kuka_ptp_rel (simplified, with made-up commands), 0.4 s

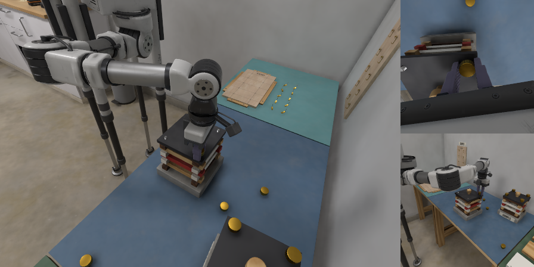R joints 63 100 -85 104 -80 92 14, 723 -87 192, 0 0 -100, 46 -89 0, 26. Torso joints 654. Base. Camera 985 -347 613, -52 51 -69, 66 75 6

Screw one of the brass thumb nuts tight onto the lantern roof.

PTP_REL {A1 0.10, A2 3.27, A3 -2.57, A4 -0.10, A5 2.53, A6 -3.14, A7 45.77}
GRIP(19.4)
